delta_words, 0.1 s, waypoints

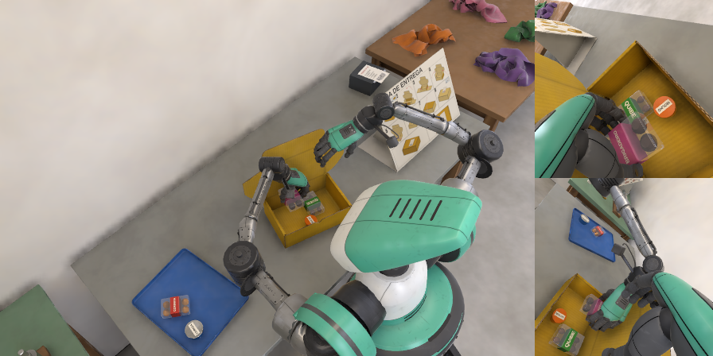R 129 1061 904, -20 97 14, -90 -12 -41, 73, tips 15 2 124, 21 91 125, 4 91 126, -13 91 122, -27 93 108. L -3 1261 911, -21 98 0, -89 -19 -41, 53, tips 14 -11 124, 21 -79 126, 4 -79 125, -13 -77 122, -28 -75 109. Base. Camera 1378, -6 78 62, 100 7 0

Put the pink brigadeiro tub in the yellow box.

R right 1 away 1 ccw 1t500500500i500500500m500500500r500500500l500499500 L down 50 tipaway 0 close 14t499488499i500506499m500505499r500502500l500500500 B500500500
